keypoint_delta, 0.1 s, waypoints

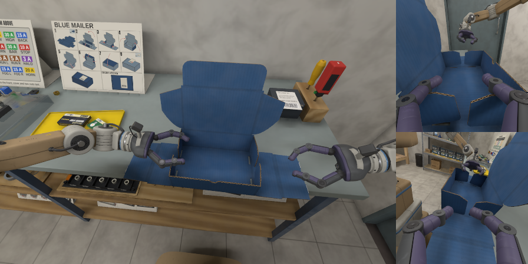R 259 394 246, -96 27 9, 4 -20 98, 26, tips 0 -22 145, 0 20 145. L -46 412 311, 99 9 -11, -11 0 -99, 66, tips 0 41 146, 0 -41 146. Base. Head 6 47. Camera 1344, 0 73 68, 100 0 0

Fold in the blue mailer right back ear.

R526517482518546494498506498t500496501i500506502 L502502500507504560493504440t500477495i500536491 B500500500 E505497
